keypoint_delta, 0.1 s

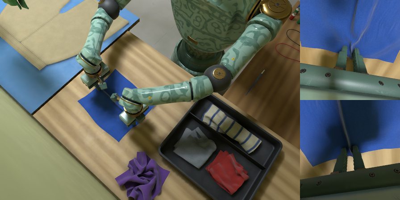R -208 919 478, 1 100 -1, -71 0 -71, 15. L -47 919 320, 1 100 -1, 70 0 71, 15. Base. Camera 933, 1 91 41, 100 -1 0

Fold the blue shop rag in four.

R502504502496500497502500503 L502504502496499496503499503
